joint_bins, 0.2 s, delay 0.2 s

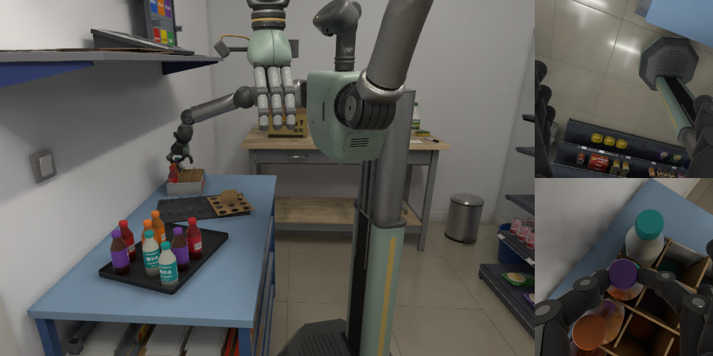R joints 86 49 -114 45 -50 -19 -118, 672 -702 146, 29 -58 -76, -89 -45 0, 20, tips 0 -20 144, 23 78 145, 0 17 146, -23 78 145. L joints 3 146 5 101 -85 57 -165, 386 456 541, 0 0 -100, 0 -100 0, 126, tips 0 76 145, 23 -74 147, 0 -74 147, -23 -74 147. Torso joints 838. Base. Camera 504 1093 636, -16 -93 -32, -98 18 -1

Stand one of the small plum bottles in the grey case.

133 131 128 133 124 126 128 54 128 126 128 128 128 128 128 131 128 128 128 128 128 128 128 128 128 128 128 255 128 128 128 128 128 128 128 128 128 128 128 128 128 128 128 128
